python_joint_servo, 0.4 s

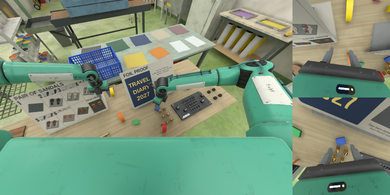R joints 80 30 -110 110 73 -70 26, 477 -90 882, -1 0 -100, 85 -53 -1, 60. L joints 99 55 -121 117 -96 67 -109, 496 282 960, 0 0 -100, 17 -99 0, 52. Torso joints 729. Base. Head 0 57. Camera 126 2 1507, 54 0 -84, 0 -100 0
right.servo_j([1.401, 0.525, -1.914, 1.916, 1.275, -1.225, 0.458])
right.gripper.move(0.060)
left.servo_j([1.726, 0.966, -2.104, 2.034, -1.679, 1.168, -1.902])
left.gripper.move(0.052)
torso.move(0.729)
base.move(0.000, 0.000, 0.000)
head.move(-0.001, 0.991)

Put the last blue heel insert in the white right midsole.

right.servo_j([1.356, 0.504, -1.937, 1.871, 1.225, -1.191, 0.408])
